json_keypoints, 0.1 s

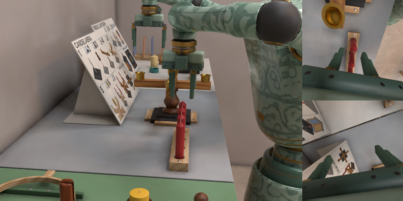R 517 -340 202, 0 0 -100, -94 34 0, 110. L 494 186 140, 0 0 -100, -93 37 1, 44. Base. Camera 732 1191 432, -14 -95 -29, -99 14 1
{"right": {"points": [516.4, -339.9, 321.8, 577.9, -361.8, 202.0, 456.0, -317.5, 201.6]}, "left": {"points": [494.3, 185.5, 259.8, 463.9, 197.6, 139.9, 523.7, 173.8, 139.6]}, "base": [0.0, 0.0, 0.000]}

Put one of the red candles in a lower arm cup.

{"right": {"points": [516.6, -339.7, 321.6, 578.1, -361.6, 201.8, 456.1, -317.3, 201.4]}, "left": {"points": [492.5, 187.2, 231.2, 461.8, 199.3, 111.4, 521.6, 175.6, 111.0]}, "base": [-0.1, 0.0, 0.000]}
